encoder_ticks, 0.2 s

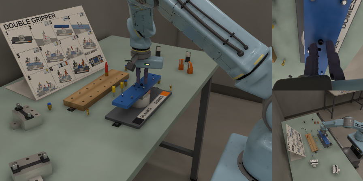R joints -7 52 -50 101 34 61 -11, 536 -225 94, 0 0 -100, -94 -33 0, 14. Torso joints 575. Base. Camera 94 651 549, 41 -79 -45, -88 -47 2
1972,2643,1480,3192,2429,2744,1918,14,575,0,0,2048

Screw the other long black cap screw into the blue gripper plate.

1972,2641,1479,3189,2425,2747,1918,14,575,0,0,2048
